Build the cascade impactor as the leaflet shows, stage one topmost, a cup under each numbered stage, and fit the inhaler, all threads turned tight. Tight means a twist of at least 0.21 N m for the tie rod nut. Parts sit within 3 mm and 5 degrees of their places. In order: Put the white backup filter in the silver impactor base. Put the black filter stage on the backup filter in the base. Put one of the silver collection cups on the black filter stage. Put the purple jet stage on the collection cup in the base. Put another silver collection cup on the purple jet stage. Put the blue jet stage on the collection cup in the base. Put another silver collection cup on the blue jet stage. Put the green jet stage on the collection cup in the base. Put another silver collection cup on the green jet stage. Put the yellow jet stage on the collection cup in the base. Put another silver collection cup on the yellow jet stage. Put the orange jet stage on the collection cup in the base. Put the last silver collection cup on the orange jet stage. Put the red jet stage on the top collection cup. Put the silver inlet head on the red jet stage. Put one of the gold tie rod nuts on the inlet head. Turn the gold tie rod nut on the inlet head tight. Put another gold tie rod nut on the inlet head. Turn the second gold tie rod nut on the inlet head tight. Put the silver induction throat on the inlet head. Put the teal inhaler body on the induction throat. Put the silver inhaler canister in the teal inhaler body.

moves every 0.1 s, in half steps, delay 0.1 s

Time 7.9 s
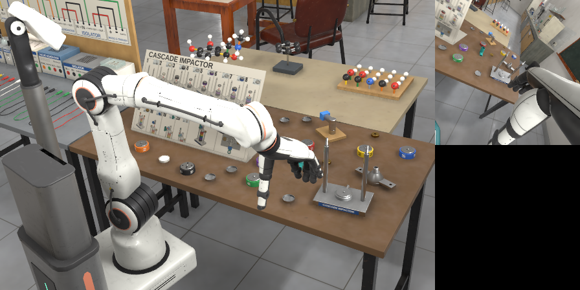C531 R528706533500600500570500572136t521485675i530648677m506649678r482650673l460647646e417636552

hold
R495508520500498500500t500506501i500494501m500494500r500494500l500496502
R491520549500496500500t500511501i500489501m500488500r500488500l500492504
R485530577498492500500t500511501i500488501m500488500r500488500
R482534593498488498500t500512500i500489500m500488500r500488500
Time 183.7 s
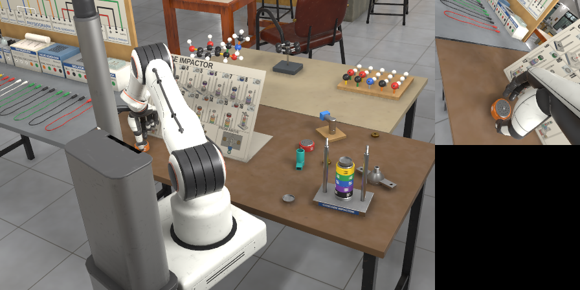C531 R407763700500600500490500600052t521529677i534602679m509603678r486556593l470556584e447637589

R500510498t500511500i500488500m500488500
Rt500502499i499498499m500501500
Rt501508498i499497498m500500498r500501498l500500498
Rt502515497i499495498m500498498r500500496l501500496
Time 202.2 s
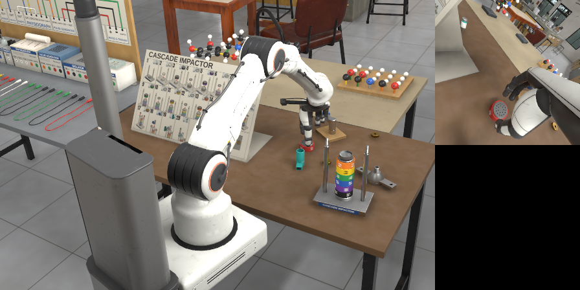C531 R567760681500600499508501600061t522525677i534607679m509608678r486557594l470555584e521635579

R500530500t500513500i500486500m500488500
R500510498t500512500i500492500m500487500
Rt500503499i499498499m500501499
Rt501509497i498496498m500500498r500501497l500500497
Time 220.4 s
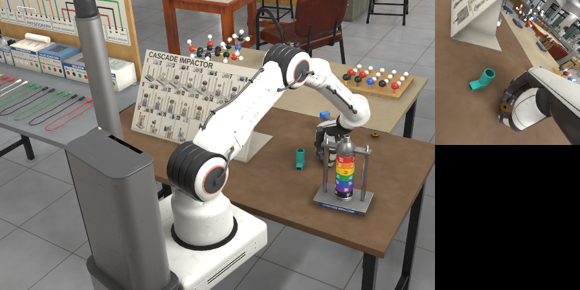C531 R581765653500600500473500596021t522545677i534587678m509587678r486557585l470557577e535636568

Rr499501497l500501498
R498500498
R498480496t499506498r499502498l500501499
R497456492502498500500
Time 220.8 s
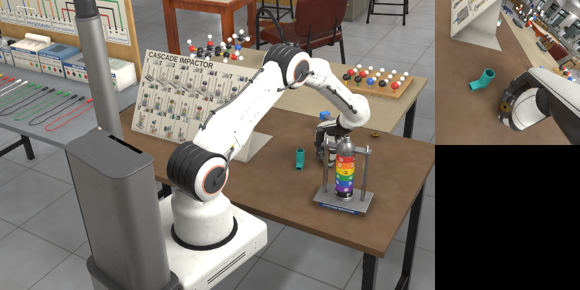C531 R581764652500600500473500596021t522545677i534587678m509587678r486558582l469558575e535635567

R495426480502488500500
R492412463500476500500
R491406449498472500500
R488410439498472502500
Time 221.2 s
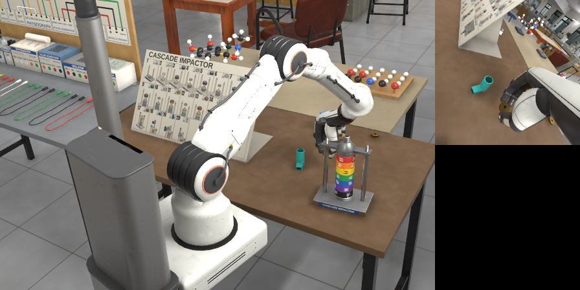C531 R579749647501600501462500593021t521545676i534587678m509587678r485560581l469559574e531624561

R486416435498472502500
R486416433498472502500
R486418433496472504500
R487418431496472504500
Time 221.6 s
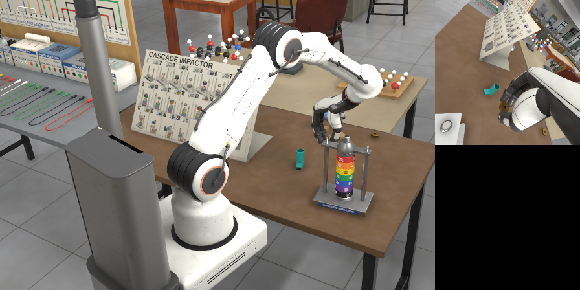C531 R577730633502600502444499583021t521545676i534587678m509587678r485560581l469559574e527613552

R487418431496472504500t502506499
R485418429496472502500
R485422427496470502500
R485428427496470504500
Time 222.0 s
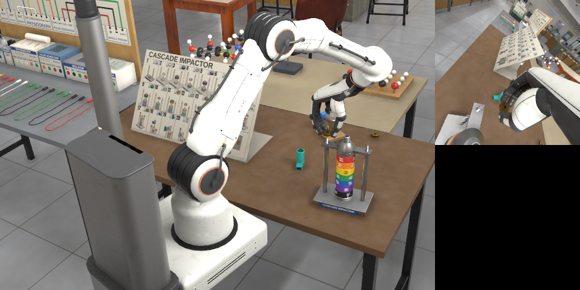C531 R573713619502600502428500569021t522545676i534588678m509587678r485560581l469559574e521605544

R487442431494470504500
R488462441494472504500
R493492461496480504500
R495514480496490504500
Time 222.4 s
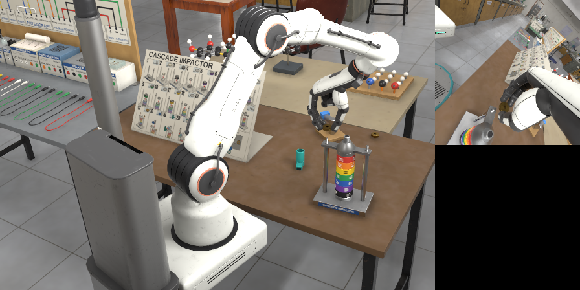C531 R571702605501600502415500552021t522545677i534588678m509587678r485560581l469559574e519602540

R497516492
hold
R498498498
hold
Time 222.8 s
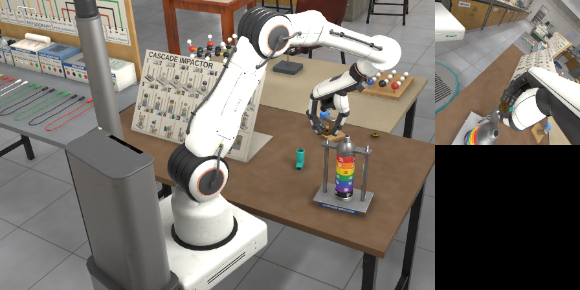C531 R570705604500600500413500550021t522545677i534588678m509587678r485560581l469559574e520603541

hold
hold
R500506498
R500514498500498498500
R500514500
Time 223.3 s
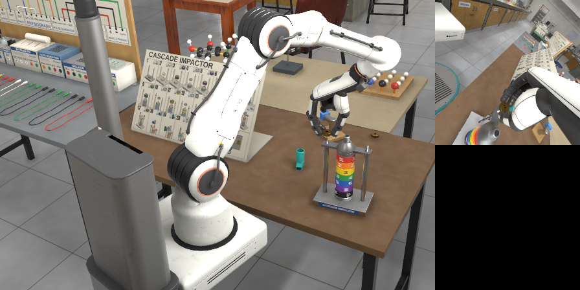C531 R571706604500600500413500550021t522545677i534588678m509587678r485560581l469559574e521603541

R498510500500500500500
R498510498
R498514498
R498512498
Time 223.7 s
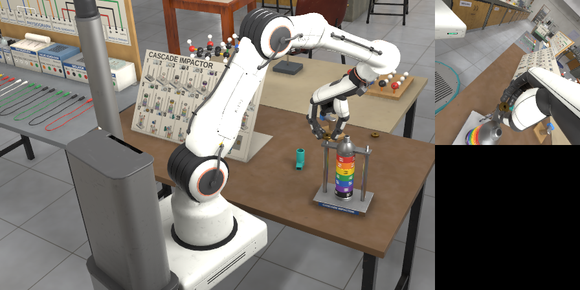C531 R571709604500600500413500549021t522545677i534588678m509587678r485560581l469559574e521604542

R498510498t499506499i499497499
hold
hold
hold
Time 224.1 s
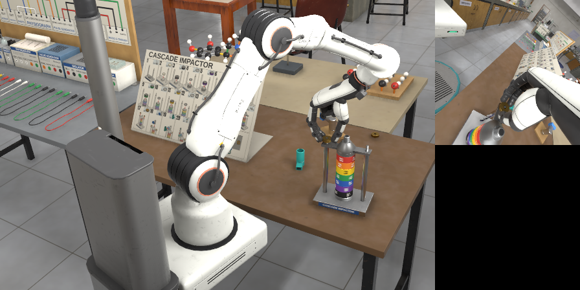C531 R571711604500600500413500550021t521545677i534587678m509587678r485560581l469559574e522604542

R498500498500538500500t500503499i500499499m500499499
R498500496500578500500t501500500i500499500m500499500
R498498494502592498500t501500500i500500501m500501500
R498498496502590498500t501500500i499500500
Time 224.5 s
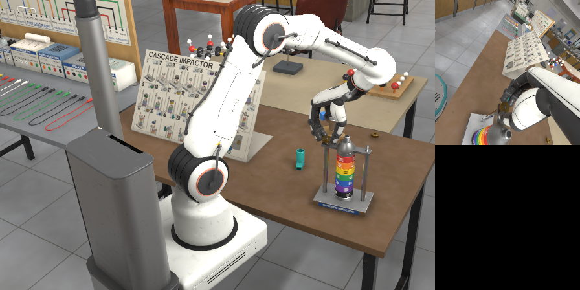C531 R570711604500600499444501583022t521544677i534588678m509588678r485560581l469559574e514598535

R498498498502590498500i500499500
R496498498502590496500i500499499m500499500
R496496496502586496500
R496496496502584496500t500502500
